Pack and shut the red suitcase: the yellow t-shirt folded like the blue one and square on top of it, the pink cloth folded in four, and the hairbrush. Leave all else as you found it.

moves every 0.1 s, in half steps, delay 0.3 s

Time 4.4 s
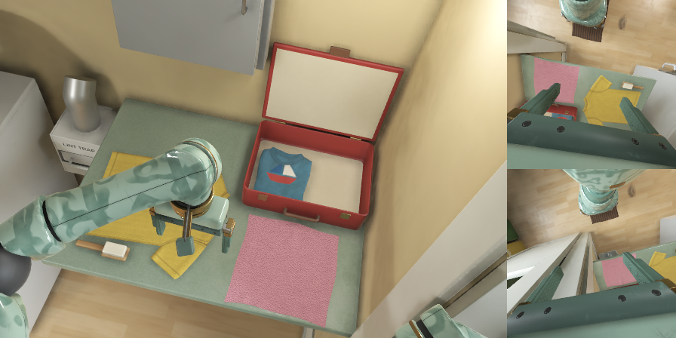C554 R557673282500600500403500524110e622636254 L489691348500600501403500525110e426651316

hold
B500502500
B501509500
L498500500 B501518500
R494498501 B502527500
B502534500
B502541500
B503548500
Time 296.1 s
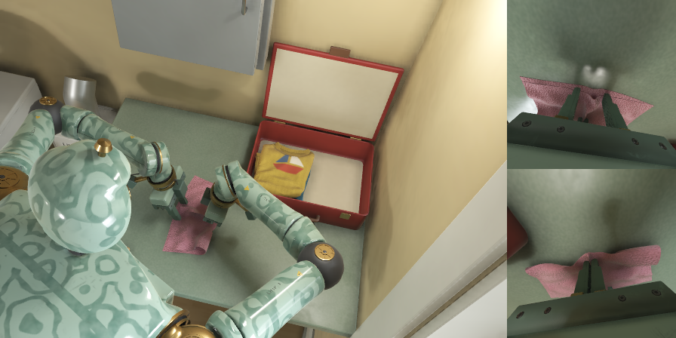C554 R493776405476597506475500403002e551712346 L475776412527596494525499597041e394725444

hold
L498506500500500500500
L498506500500500500495
hold
hold
hold
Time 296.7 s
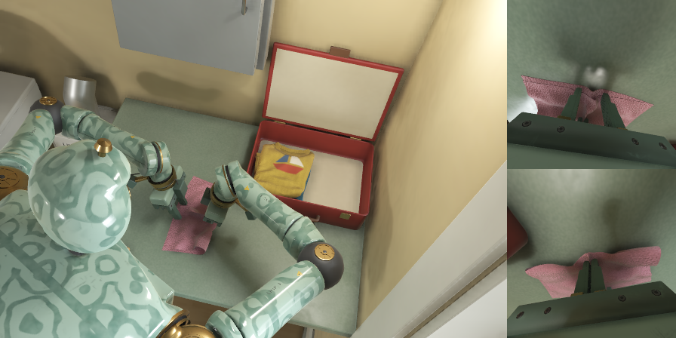C554 R493776405476597506475500403002e551712346 L475776412527596493525500597036e394725444

hold
hold
hold
hold
hold
hold
hold
hold
hold
hold
hold
hold
hold
hold
hold
hold
hold
hold
hold
hold
hold
hold
hold
hold
hold
hold
hold
hold
hold
hold
hold
hold
hold
hold
hold
hold
hold
hold
hold
hold
hold
hold
hold
hold
hold
hold
L500506498500500502495
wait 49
L500506500498500500495
hold
hold
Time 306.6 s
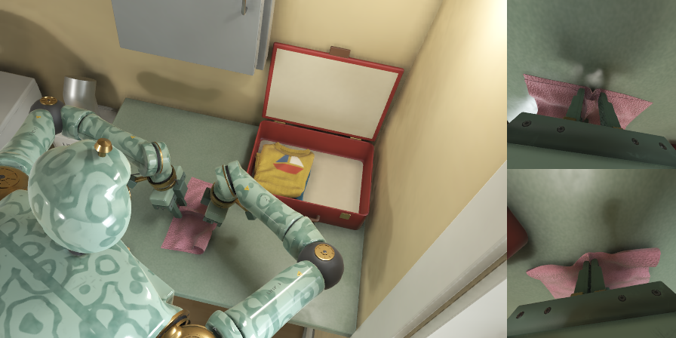C554 R493776405476597506475500403002e551712346 L475776412527596494525499597026e394725444

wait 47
L498506500500500502494
hold
hold
hold
L500506500500500500495
hold
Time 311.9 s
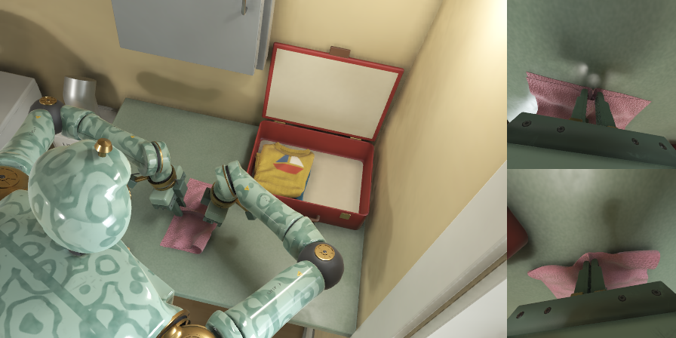C554 R493776405476597506475500403002e551712346 L475776412527596493525500597016e394725444

hold
hold
L500506500500500502496
hold
L500506500500500500494
L500506500500500500494
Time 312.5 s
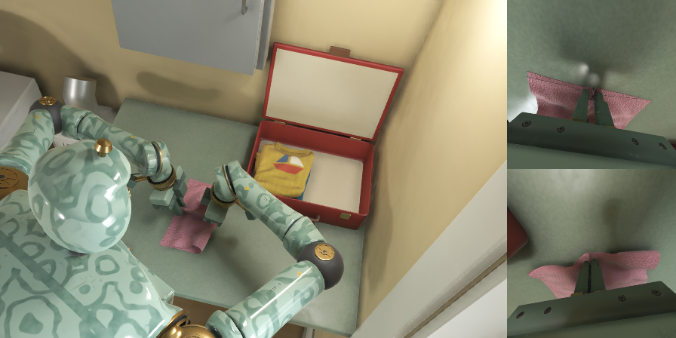C554 R493776405476597506475500403002e551712346 L475776412527596493526500597011e394725444

hold
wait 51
R500500500 L498502500
R500492500 L498496500
R498486500 L498488500
R498480500 L498480500
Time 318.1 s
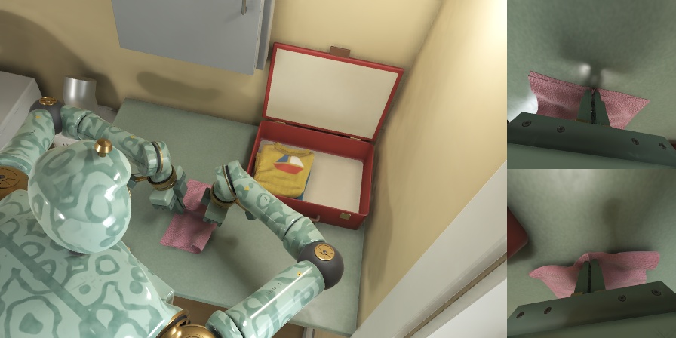C554 R493776405476597506475500403002e551712346 L475776412527596493526500597004e394725444

R498476500 L498476500500500502500
R500472500 L498474500
R500470502 L498470500502500502500
R500468502 L498468500
R500464502 L500464498
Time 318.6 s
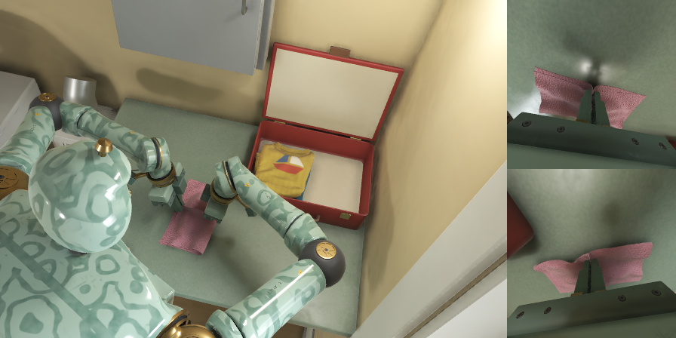C554 R493771406477597506475500403002e551709346 L474772412526596493525500597004e394723445

R500460500 L500462500500500502500
R500460500500500498500 L500460500
R502458500 L500458500
R500456500 L500456500
R502454502 L500454500
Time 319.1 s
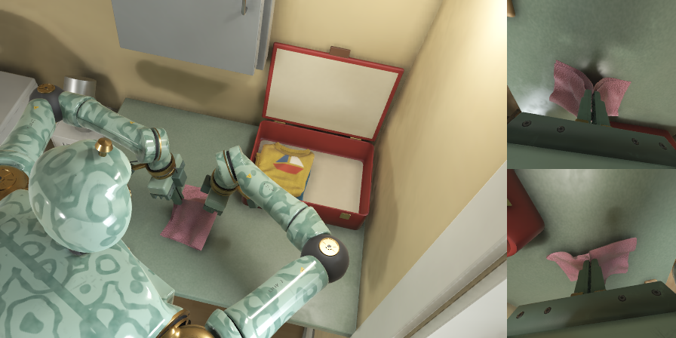C554 R493762406477597506475500403002e552704347 L474763412525597494525500597004e396716447

R502454502 L502454500500500502500
R504456503 L502454502
R504458501500500498500 L502456502502500500500
R506458503503500496500 L504458503
R506460503505500497500 L506462503504500499500
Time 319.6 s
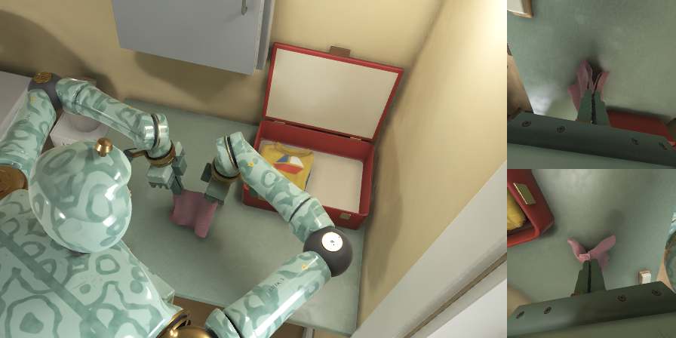C554 R493751407478597506475500403002e552697347 L475751412524597494525500597004e397708448

R509462504505500495500 L508462503506500499500
R511466504505500495500 L509464504507500497500
R513466504505500495500 L511466504507500497500e512484500
R515468505507500497500 L515468505507500497500
R517472505507502497500 L517470505507500497500
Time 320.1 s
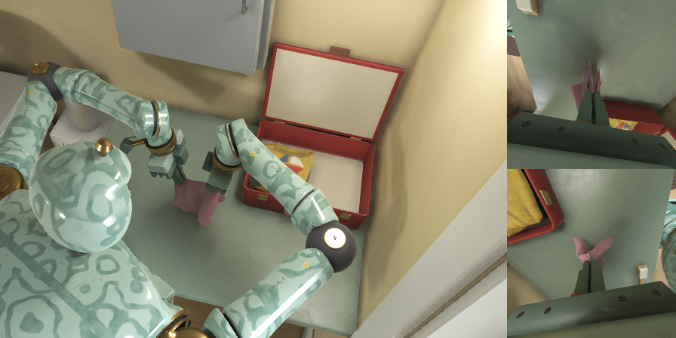C554 R495740408481598509475504403002e552690346 L476740413525597497525496597004e399700448

R520474503505502497500 L517472505505500497500
R518474503505500495500 L515476505505502497500
R515478505 L515478505505502497500
R515480505505500497500 L515480505504500499500
R513484504 L514482502504500499500
